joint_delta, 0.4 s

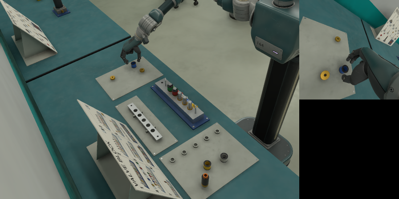R joints 76 91 -91 102 -124 50 -124, 479 -511 847, 0 0 -100, 87 -50 0, 46, tips 15 16 125, 24 77 125, 6 77 126, -10 40 66, -21 39 60. Torso joints 630. Base. Camera 957 577 1733, -31 -63 -71, -84 54 -11

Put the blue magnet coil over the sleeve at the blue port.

R481492488493478476525483t500509500i500491500m500491500r500500500l501500499 B500500500
